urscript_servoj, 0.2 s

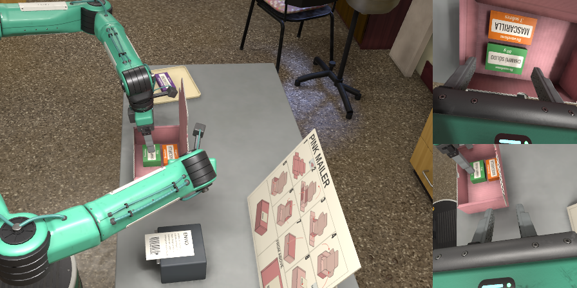R joints 87 55 -90 84 131 -64 -67, 665 -250 982, 6 73 -68, 100 -9 -1, 35. L joints 83 18 -91 95 75 -85 74, 588 -6 884, 14 -1 -99, -7 -100 0, 89. Torso joints 597. Base. Camera 512 -1129 1847, 18 73 -66, 98 -20 5
servoj([1.5149, 0.9573, -1.5670, 1.4711, 2.2895, -1.1114, -1.1644]) # right
rq_move(173) # right
servoj([1.4480, 0.3145, -1.5816, 1.6630, 1.3095, -1.4883, 1.2913]) # left
rq_move(49) # left
set_torso([0.597])
set_base([0.000, 0.000, 0.0000])

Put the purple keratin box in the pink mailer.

servoj([1.5150, 0.9558, -1.5677, 1.4708, 2.2883, -1.1105, -1.1632]) # right
servoj([1.4853, 0.3878, -1.5641, 1.7049, 1.3544, -1.4950, 1.1698]) # left
set_base([0.000, 0.000, 0.0003])
